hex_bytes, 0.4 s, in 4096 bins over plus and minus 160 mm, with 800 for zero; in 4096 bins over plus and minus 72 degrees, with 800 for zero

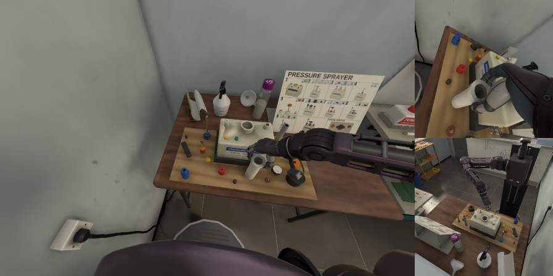R 179 456 240, 0 100 0, -77 0 64, 46, tips 12 7 105, 20 66 105, 5 65 106, -8 34 55, -18 33 50. Base. Camera 606, 0 80 60, 100 0 0

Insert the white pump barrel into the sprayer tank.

7FB80273C800800800A448108FB7D87F679D7F18027997E68007FD7DA80D7FC7E3800800800
